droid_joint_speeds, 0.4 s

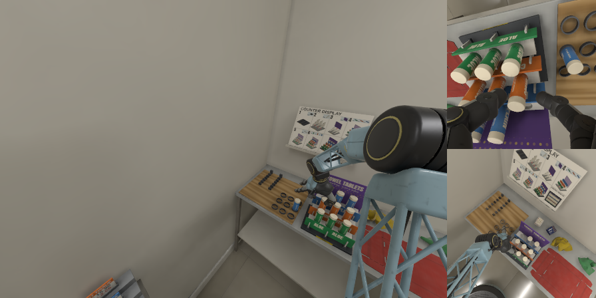R joints 18 25 7 107 -34 37 -30, 722 -222 220, 20 -34 -92, 73 67 -9, 43, tips 0 -34 176, 30 121 160, 0 32 178, -30 124 157. Torso joints 493. Base. Camera 29 218 854, 88 14 -46, 16 -99 0

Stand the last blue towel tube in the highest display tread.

[-0.34, 0.48, -0.07, -0.46, -0.06, 0.16, 0.39, 0.72, 0.000, 0.000, 0.000, 0.000, -0.001, 0.001, 0.000, 0.000, 0.000, 0.000, 0.000, 0.000, 0.000, 0.000, 0.000, 0.000]
